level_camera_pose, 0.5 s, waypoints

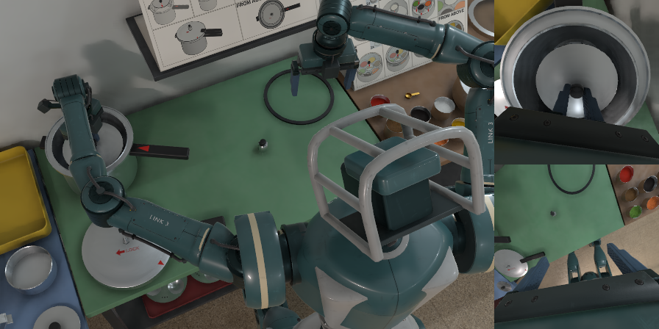R 167 941 771, 0 100 0, 99 0 16, 110. L -398 1165 770, -1 100 -1, 37 1 93, 25. Base. Camera 1307, 0 86 52, 100 0 0
R542735443500600500599500516110 L400791442499600499537501593025 B500500500

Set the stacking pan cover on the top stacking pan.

L400792442499600498537502593036
